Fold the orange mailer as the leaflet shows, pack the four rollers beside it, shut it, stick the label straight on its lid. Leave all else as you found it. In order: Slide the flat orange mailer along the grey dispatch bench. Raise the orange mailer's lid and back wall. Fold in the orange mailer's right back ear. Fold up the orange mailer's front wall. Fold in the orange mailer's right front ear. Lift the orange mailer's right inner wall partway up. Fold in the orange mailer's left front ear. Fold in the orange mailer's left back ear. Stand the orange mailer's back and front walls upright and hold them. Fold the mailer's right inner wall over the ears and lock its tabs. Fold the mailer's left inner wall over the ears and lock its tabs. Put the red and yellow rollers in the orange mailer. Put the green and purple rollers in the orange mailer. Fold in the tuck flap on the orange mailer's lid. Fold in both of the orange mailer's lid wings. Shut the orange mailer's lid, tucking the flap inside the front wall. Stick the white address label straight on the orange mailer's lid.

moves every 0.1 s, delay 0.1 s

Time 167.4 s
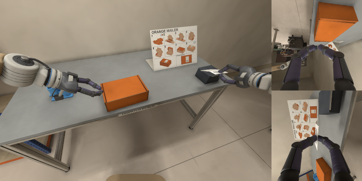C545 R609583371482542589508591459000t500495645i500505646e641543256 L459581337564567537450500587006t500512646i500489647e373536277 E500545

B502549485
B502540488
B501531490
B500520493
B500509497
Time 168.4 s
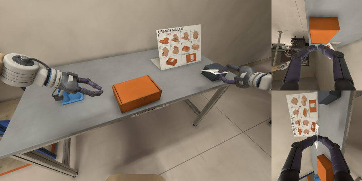C545 R609584371482542589508591459000t500495645i500505646e638543255 L459581336564567537450500587006t500512646i500489647e369536278 E500545

R453498497500498500500 L505501513500499499500t500516500i500484500
R447499498500498500500 L506501515t500516500i500484500
R447499498500497500500 L506501515501499500500
R450499497500497500500 L506501514501498500500
R453499496500497500500 L507501513
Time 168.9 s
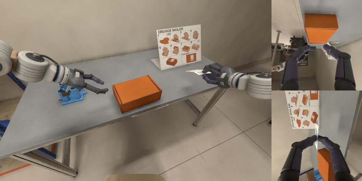C545 R585584370479542588510591459000t500495645i500505646e635545262 L462582344564567538449500586038t500528646i500474647e373537282 E500545

R454499496500497500500 L507502513501499499500
R456499497500498500500e485502526 L507502512501499499500
R457499497500498500500e483501527 L508501512
R458499496500497500500 L509501512500498499500
R461499496500497500500 L509502511
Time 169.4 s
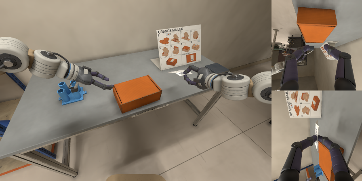C545 R560584369475542587512591459000t500495645i500505646e628547275 L466583352564566539448500585040t500528646i500473647e378538288 E500545

R461499496500497500500 L509502511
R463500497 L509502511501498500500
R464500497500498500500 L509502510
R466500496500497500500 L510503509501499499500
R469500496500497500500 L510503509501499499500
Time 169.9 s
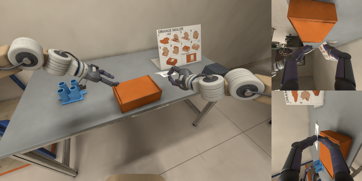C545 R539584367471542586514591460000t500495645i500505646e617549287 L471585358564565541445500584040t500528646i500473647e384539292 E500545

R470500496500497500500 L510502508
R471500496500498500500e478501515 L511502508500499500500
R473500496500498500500e480498514 L512503508
R475500496500497500500e483500511 L513503507
R476500496500497500500e482504509 L514503507
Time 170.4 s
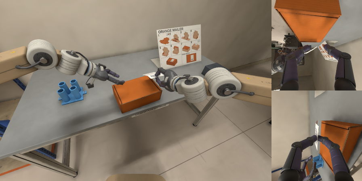C545 R523586366466543584516591460000t500495645i500505646e606550295 L478588363564564542445501583040t500528646i500473647e391541297 E500545

R477500496501497500500e483503508 L515502508
R478502496e483503508 L516503507
R479503496500499500500e482506507 L515503506
R480508495e483508506 L515503506
R483513495 L514504505
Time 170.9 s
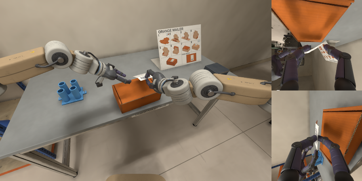C545 R511588364463542583517591461000t500495645i500505646e597552300 L486590368564564542445500583040t500528646i500473647e399542301 E500545

R488514495 L513504504
R493513495500500500500 L511504503
R498512495499499499500 L509504502
R500511495498499499500 L508504502
R501510496496500499500 L506505502
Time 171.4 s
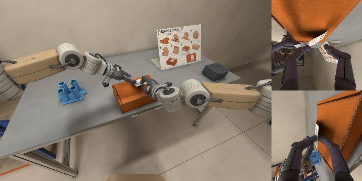C545 R506596362463544582518590460000t500495645i500505646e592556301 L492593371564564542445500583040t500528646i500473647e406543303 E500545

R501509497494500498500 L505507501
R501509497492500496500 L504506500
R501508497490500495500 L503505500
R501504498493500497500 L502503500
R501501499497501499500 L501501499
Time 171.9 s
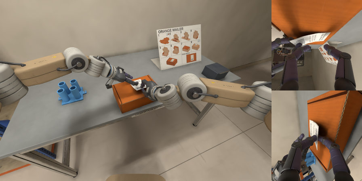C545 R507601361466556575523583449000t500495645i500505646e589558301 L495597372564564542444500583040t500528646i500473647e409545304 E500545

R501499499
hold
hold
hold
hold
L499498498
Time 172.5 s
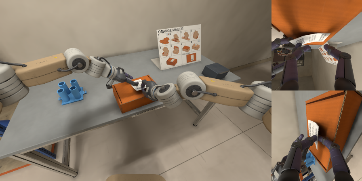C545 R507602361467557575523582448000t500495645i500505646e588558302 L495598372564564542444500583040t500528646i500473647e410546304 E500545

hold
hold
hold
L503508500
L505516501
L503516501
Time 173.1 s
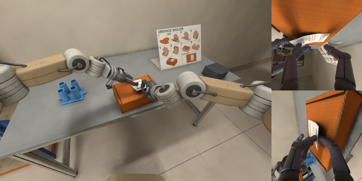C545 R507602361467557575523582448000t500495645i500505646e588558302 L495599372564564542445500583040t500528646i500473647e410547304 E500545

L501514499
L500511498
L499510498
L499508498
Li500500501
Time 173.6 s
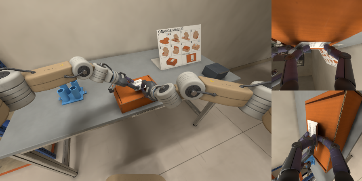C545 R507603361467558575523582447000t500494645i500505646e588558302 L496605373565563543445501583040t500528646i500472646e412551304 E500545

hold
hold
R500494499t500514493i500478488
R499493499t500501500i500499500
R499493500t500498500i500502500
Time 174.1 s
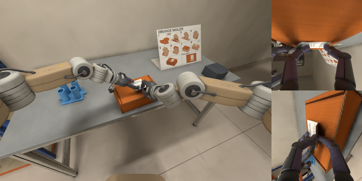C545 R507602361467558575523582447000t500494645i500505646e588558302 L496605373565563543445500583040t500528646i500472646e412551304 E500545

R500493500t500496499i500504499 Lt500501501
R500494500t500489500i500509499 Li500500501
R499495500i500508498
Ri500507498
R501497498 Lt500502501
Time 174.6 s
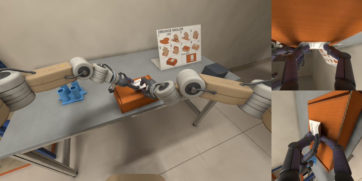C545 R507600362467557575523582448016t500485646i500517647e587557303 L496605373564563543445499583039t500527646i500472647e412551304 E500545

R503497495
R504497492i500498498
R505496488i500495498
R506495486i500494498 Lt500503501i500502500
R507496484i500493498 L498508499499499501500t500505501
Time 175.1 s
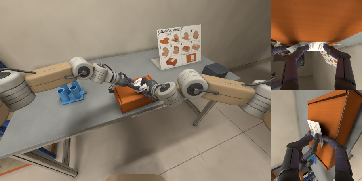C545 R508600360467557575523582448024t500482646i500523647e589557302 L497605373565563543445500583039t500525646i500470647e412551304 E500545

R507497482i500492497
R508498482i500494498 Lt500507502
R508498482i500494498 L498507499
R505498490 Lt500508502
Lt500508502
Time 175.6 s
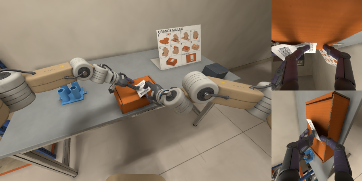C545 R511599351466557575523582448017t500482646i500515645e591558301 L496605373564563544445499583037t500526645i500473647e411551305 E500545

Ri500500501 Lt500508502
Lt500509502i500499500
Ri500501501
Ri500502501
Lt500510503
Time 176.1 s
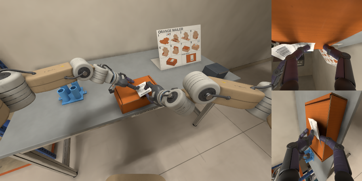C545 R512599351467557575523582448016t500482646i500515646e591558301 L496605373564563544445499583037t500526645i500473647e412551305 E500545

Rt500509500i500495501
Ri500487500 Lt500510502
L498507500
hold
Lt500510502
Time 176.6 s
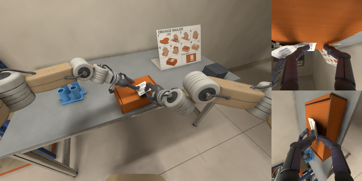C545 R512599351467557575523582448000t500491646i500507647e591558301 L496605373564563544445499583039t500527646i500472647e412551305 E500545

Rt500502500
Rt500503499 Lt500511502
Rt500504499
Rt500505498
Rt500505498
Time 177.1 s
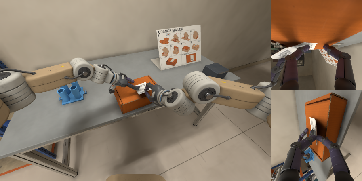C545 R512599351467557575523582448000t500491646i500505647e591558302 L496605373564563544445499583039t500527646i500472647e412551305 E500545

Rt500505498 Lt500511502
hold
hold
L497497500t500512502
R500498499 L496488499
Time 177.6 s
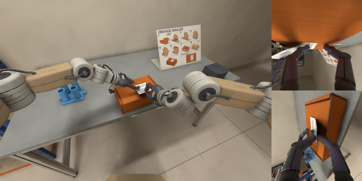C545 R512599351467557575523582448000t500492646i500506647e591558302 L496605373564563544445499583039t500528646i500472647e412551305 E500545

R499491500503500501500 L493478497t500507501e494484501
R498483501506500502500 L489473493t500494499
R497480504507500503500 L484474491t500490499
R495481509507500503500 L480477490
R492482515508500503500 L477478489t500495499
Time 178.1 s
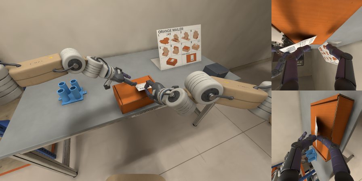C545 R511594352465551579521586453000t500492646i500506648e593557300 L491595371564564543444500583045t500533647i500472647e406544303 E500545

R492483518507500503500 L477481489
R495488511505500502500 L485488492
hold
hold
R501498499 L501499499
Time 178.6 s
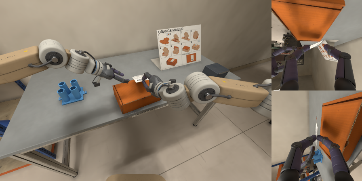C545 R508587359464542583518591462000t500493646i500506648e594555301 L483588367564564543444500583040t500528646i500472647e397541300 E500545

R500500499500498501500 L502499499
R501509502498493503500 L511502502500502500500
R503515504497488505500 L521506506500504501500
R505516503498489505500 L523509507500504501500
R504515499498493503500 L519509506500503500500
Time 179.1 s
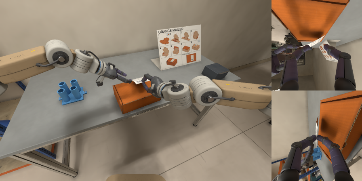C545 R508591360455543578518590461000t500493646i500506648e599555298 L488590368565564541447500585040t500528646i500472647e402541302 E500545

R502515495496497500500 L515508504
R501514494494499498500 L512508504
R501513495491499496500 L509509503
R501510496490499495500 L507508502
R501506497493500496500 L504504501
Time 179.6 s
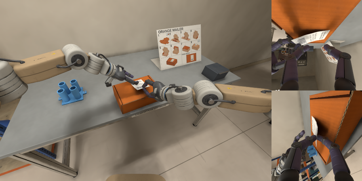C545 R509600359450550571521586454000t500493646i500506648e601556297 L495595371566565538449500586040t500528646i500472647e410544305 E500545

hold
hold
R499499499499501500500 L505505500500502500500t500495500i500505500
R499500499 L511512502500503500500
R499500499499500499500 L509513502500503500500t500497499i500505499
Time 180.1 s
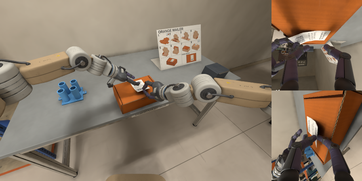C545 R510602358452556567523582448000t500493646i500506648e599554298 L498598372566565538450500587038t500527646i500473647e413545305 E500545

R499499499499500499500 L504511501t500488496i500518494
R499499499 L501510499t500495499i500507498
L500508499t500490498i500514496
L500507499t500506502i500491503
L500506498i500491503
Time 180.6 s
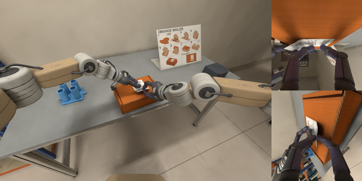C545 R509603358453558567524581447000t500493646i500506648e598554299 L500605374567565536453500588014t500517644i500486644e418549305 E500545

Lt500509503
L499505498t500509503i500491503
Lt500510503i500492502
Lt500511504
Lt500512504i500492502
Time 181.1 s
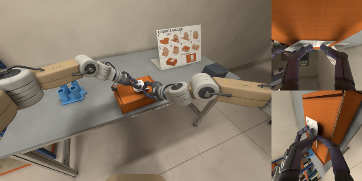C545 R509603359453558567524581447000t500493646i500507648e598554299 L501605374568564536453500588020t500517644i500481646e418550306 E500545

Lt500512504
L498505499499500501500t500513504i500494502
Lt500513503
Rt500489500i500502498 Lt500513503
Rt500488498i500503496 L498506499t500513503i500497501
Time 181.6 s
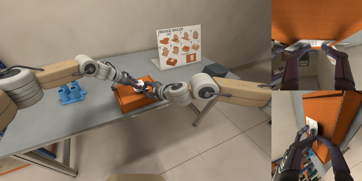C545 R509603359453558567524581447000t500493646i500507648e598554299 L501605374568564536453500588029t500521646i500476647e418550306 E500545

Rt500489498i500503495
Rt500492500i500501494 Li500501500
Rt500498502i500499496
Rt500500502i500497498 Li500502499
Rt500502501i500496501 Lt500511503i500503499
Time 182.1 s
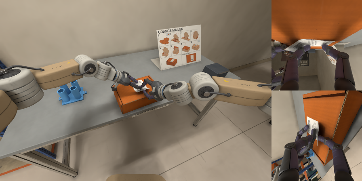C545 R509603359453558567524581447014t500479645i500509644e598554299 L501605374568564536453500588033t500523646i500474648e418550306 E500545

Ri500495503 Li500503499
Rt500501500i500494504
Ri500495504 Lt500511502
Ri500501504
Ri500508503 Lt500510502
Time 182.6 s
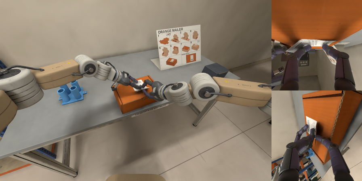C545 R509603359453558567524581447004t500481646i500502647e598554300 L501605374568564537453499588031t500524646i500477647e418550306 E500545

Ri500516501 L498506500
Ri500517498
R501499497i500517497 Lt500508502
R502499494i500515496
R504500491i500509496 Lt500508502
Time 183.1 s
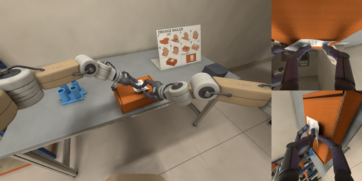C545 R509602359453557567523581447014t500481646i500512647e598554299 L501605374568564537453499588031t500524646i500477647e418550306 E500545

R504500490i500504499
R503502492i500497502 Lt500508502
Ri500489503
Ri500483501
R500499498500500500500i500482500 Lt500507502
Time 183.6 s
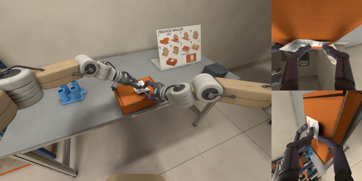C545 R510603356453558567524581446012t500481646i500510645e600554299 L501605374568563537453499588031t500524646i500477647e418550306 E500545

Ri500487500 Lt500506502
Ri500497500
Ri500510500 L498505498t500505502
Rt500502500i500518500 L497497498
Ri500518499 L495489496
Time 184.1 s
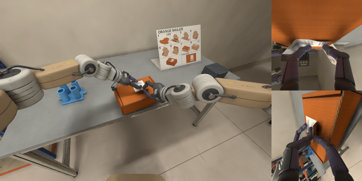C545 R511603356453558566524581446000t500481646i500497647e600554299 L501605374568564537453499588031t500524646i500477647e418549306 E500545

Rt500501500i500517498 L487485489t500502501
R500498499t500499500i500517497 L478487481t500496499
Ri500514500 L475494477t500495498
Ri500510505 L478500478
Ri500498506 L487501486t500498499e484498495
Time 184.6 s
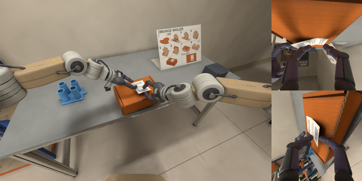C545 R511602356453558567524581447015t500482646i500513642e600554298 L493600367567565536452500588032t500525647i500477647e406547303 E500545

Ri500484502 L496500495e497498499
Ri500483501 Le502499501
Ri500484500
Rt500499500i500500501
Ri500507500
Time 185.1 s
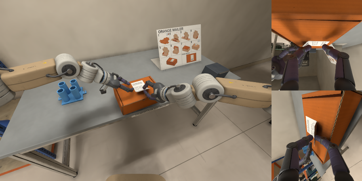C545 R511602355453558566524581446001t500481646i500499647e600554298 L489601364567565536453500588031t500524646i500477647e401547301 E500545

Rt500505500i500516500 L500500498
R499498499499500500500t500493500i500525500 L500507499
R499497500497501499500t500488500i500526500 L500514499
R499496501496501498500i500521500 L500515499
R500498501497500498500i500521501 L499512499
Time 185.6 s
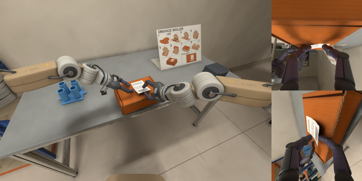C545 R510602356453559566524580445022t500476646i500514646e599553299 L489604364567565536453500588030t500524646i500477647e402549301 E500545

R500499501497500498500i500519501 L499510498
R500499501496500498500t500499500i500519500
R500499500496500498500i500518500
R501499499496500498500i500516500
R501499499497499498500 Lt500502502i500501500
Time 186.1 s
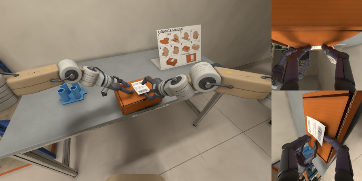C545 R510600358455565562526576440042t500469646i500528646e596549302 L490605365568563537453499588028t500522645i500477647e402550302 E500545

R501498498497500498500i500514501 Lt500503502
R501499499496500498500
R500499500496500498500i500508501
R500498500497500499500i500506501 Lt500504502
R500497500497500499500i500504501
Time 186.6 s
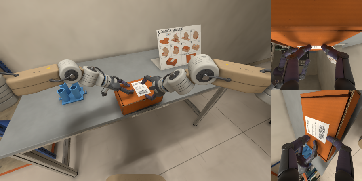C545 R510599358457570557528570435051t500469646i500537646e593546303 L490605365568563537453499588027t500521645i500478647e402550302 E500545

R500497500497500498500i500501501
R500497500497500498500i500499500 Lt500505502
R500497499497500499500i500496500
R500498498497500499500i500493500 Lt500506503
Ri500493500
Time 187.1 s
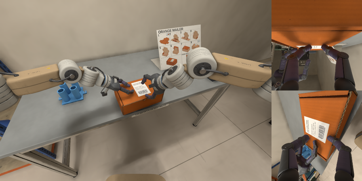C545 R510599358459574553530566431052t500469646i500538647e590543304 L490605365568563537453498588028t500522645i500478647e402550302 E500545

Ri500494499
Lt500506502
hold
Lt500507502
hold
R498498505498500499500
R493495515495500497500 Lt500507502
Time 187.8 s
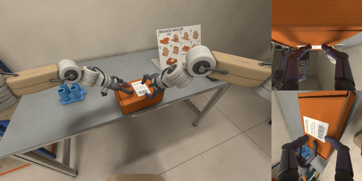C545 R510599358460575552531565430045t500469646i500530646e590543305 L490605365568563537453498588028t500522646i500478647e402550302 E500545

R491496519494500497500 Lt500507502
R493502513 Lt500508502
R497507507
R500510502
R501508500
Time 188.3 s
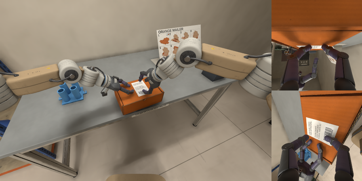C545 R507600365462580546533558426045t500469646i500530646e581541307 L490605365568563537453498588028t500522646i500478647e402550302 E500545

Lt500508502
Ri500503501
hold
Ri500505502
hold
Ri500506502
R501496499t500490500i500518502
R501485499t500483500i500529500
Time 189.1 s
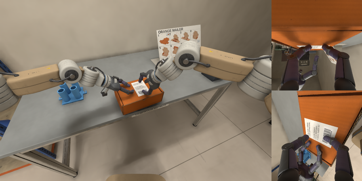C545 R507602365462580547533559426042t500469646i500527646e581542307 L490605365568563537453498588029t500523646i500478647e402550302 E500545

R506476496501500500500i500530499e505484499 L500505498
R513473493503500501500i500518498e519485496 L501496499
R523475491505500502500i500500499 L505488502t500507503
R534476491506500503500i500492500 L514485508t500503502
R540478492505500503500 L521489511t500495499
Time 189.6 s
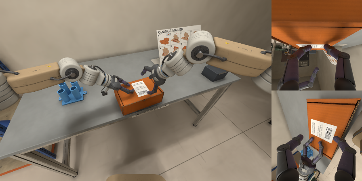C545 R513592362461577550532562429087t500452646i500556646e589536304 L491604365567564536453500588035t500529648i500478647e403549302 E500545

R542479495504500502500 L526496513t500494498
R542480499503500502500 L523502512t500495498
R543482502503500501500 L514506507t500497499
R545482505503500501500i500499500 L506508502
R546484507503499501500 L502510499
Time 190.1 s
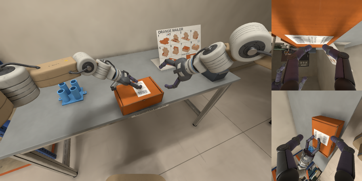C545 R535581361458571557529569434080t500452646i500549646e610535293 L501604371567565535453501588030t500524646i500478647e417548305 E500545

R539487507502500501500 L499509499
R519493503 L499506498
R503498501500500500500 Lt500501500
hold
hold
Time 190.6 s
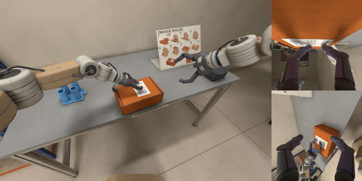C545 R551576365457569559528572436080t500452646i500548646e619535287 L502606373568564537453499588028t500522646i500478647e418550306 E500545

Lt500502501
hold
hold
Lt500502502
Lt500503502
hold
R499499499
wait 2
L498491497t500508501i500495500
L495477494t500523501i500484500
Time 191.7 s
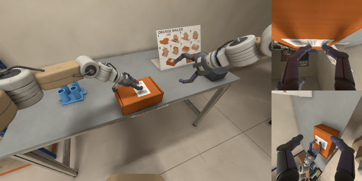C545 R550576365457569558528572436080t500452646i500548646e619535287 L502606372567564537453499588029t500523646i500478647e418550306 E500545

R499498499 L487465486t500525499i500479500
L477463476t500515499
L469468469500499500500t500504499
L466474466499496500500
L466480466499491500500
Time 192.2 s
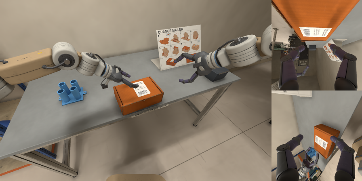C545 R550576364457569558528572436080t500452646i500548646e619535286 L491589361566565538451500587072t500546646i500457647e403542302 E500545

L465484467499488501500i500499500
L464486466498487501500
L462488466498486501500e470487480
Re498498501 L461491467499486502500e474485480
L462494468499487502500e477489481
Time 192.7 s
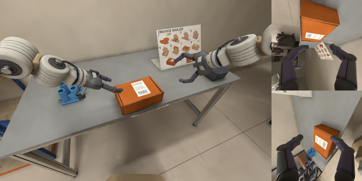C545 R550575364457569558528572436080t500452646i500548646e619534286 L471581344554566552431500572073t500545646i500456647e383536292 E500545

L476496479499492501500e487492488
L491499492499497500500
L499500499
hold
hold
